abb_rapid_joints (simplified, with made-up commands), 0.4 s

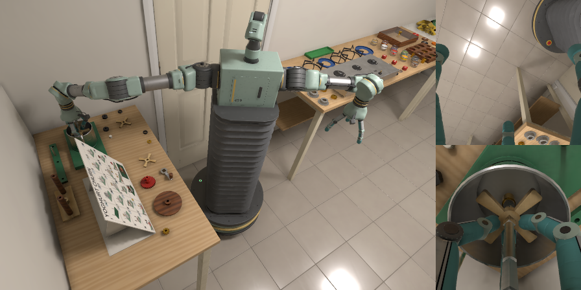R joints 97 64 109 45 43 89 95, 127 -825 110, 0 1 -100, 67 -74 0, 15, tips 0 -19 146, 19 12 146, -4 3 145. L joints 134 97 -102 133 -137 156 -115, 241 440 287, 1 0 -100, 0 -100 0, 142, tips 0 82 147, 71 -41 147, -71 -41 147. Torso joints 431. Base. Camera 1122 -224 1113, -68 7 -73, 3 100 7
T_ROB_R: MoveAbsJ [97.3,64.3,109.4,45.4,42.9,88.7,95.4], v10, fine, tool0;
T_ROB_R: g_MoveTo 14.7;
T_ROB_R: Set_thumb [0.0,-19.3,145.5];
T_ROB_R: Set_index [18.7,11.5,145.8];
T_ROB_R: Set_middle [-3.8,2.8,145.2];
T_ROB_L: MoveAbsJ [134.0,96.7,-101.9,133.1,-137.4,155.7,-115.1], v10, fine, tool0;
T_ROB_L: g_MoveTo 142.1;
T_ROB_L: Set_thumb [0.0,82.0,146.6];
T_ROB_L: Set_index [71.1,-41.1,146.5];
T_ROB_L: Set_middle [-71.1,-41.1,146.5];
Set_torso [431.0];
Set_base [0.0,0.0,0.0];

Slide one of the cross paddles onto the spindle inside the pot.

T_ROB_R: MoveAbsJ [96.8,64.5,109.9,45.0,43.0,88.5,95.6], v10, fine, tool0;
T_ROB_R: g_MoveTo 0.0;
T_ROB_R: Set_thumb [0.0,-14.3,143.5];
T_ROB_R: Set_index [10.7,6.6,142.3];
T_ROB_R: Set_middle [1.2,0.8,142.7];
Set_base [0.1,0.2,0.0];
